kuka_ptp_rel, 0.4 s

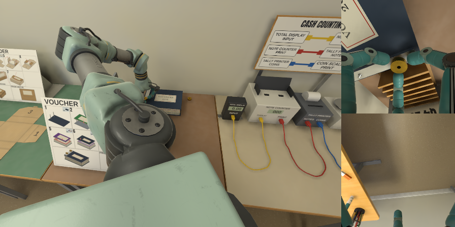R joints 38 106 -57 81 -101 89 105, 245 -707 199, 0 0 -100, 90 44 0, 142, tips 0 -101 134, 88 51 134, -88 50 134. L joints 75 112 -110 83 -97 67 -161, 113 722 67, 0 0 -100, -33 -94 0, 31, tips 0 24 132, 20 -11 132, -20 -11 132. Torso joints 408. Base. Head 72 47. Camera 47 75 642, 21 64 -74, 95 -32 0

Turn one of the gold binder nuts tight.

L: PTP_REL {A1 1.38, A2 0.33, A3 -0.13, A4 0.10, A5 -1.18, A6 1.43, A7 47.15}
L: GRIP(31.5)
